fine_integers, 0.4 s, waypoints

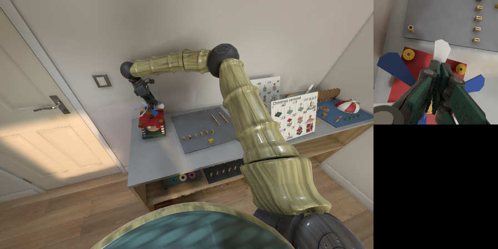R 854 -67 1039, -7 -37 -93, -98 18 0, 2. Base. Head -21 42. Camera 128 -29 1488, 69 -26 -68, -35 -94 0
85394,-6732,103884,18071,-21736,3488,250,0,0,0,-3587,7410

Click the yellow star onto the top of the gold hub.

85262,-6957,104670,18072,-21734,3495,1750,0,2,0,-3586,7409
